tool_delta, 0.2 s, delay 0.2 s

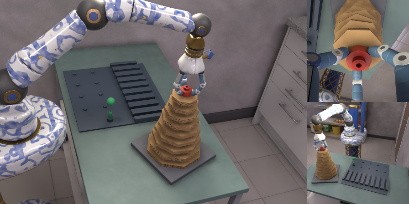R 203 768 1022, 0 100 0, 18 0 -98, 37, tips 0 -25 146, 24 14 147, -23 12 146. Base. Camera 1091, 7 63 77, 99 -11 0

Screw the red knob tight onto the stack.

R502500499500500602485t500507497i487496496m512494495 B500500500
